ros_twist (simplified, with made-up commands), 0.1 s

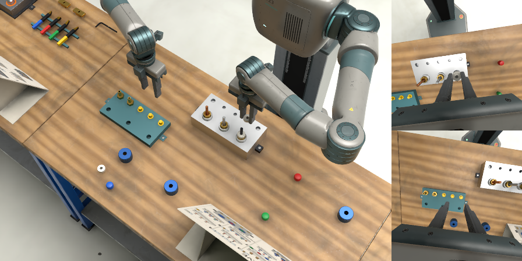R 552 -240 211, 0 0 -100, 0 100 0, 48. L 424 72 169, 0 0 -100, -1 100 0, 25. Base. Camera 1227 569 1701, -37 -34 -86, -62 78 -4

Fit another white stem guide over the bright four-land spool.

right_twist: {linear: {x: 0.000, y: 0.000, z: 0.000}, angular: {x: 0.00, y: 0.00, z: 0.00}}
right_gripper: {position: 0.048}
left_twist: {linear: {x: 0.071, y: -0.183, z: -0.027}, angular: {x: 0.01, y: -0.02, z: -0.08}}
left_gripper: {position: 0.000}
cmd_vel: {linear: {x: 0.000, y: 0.000}, angular: {z: 0.00}}
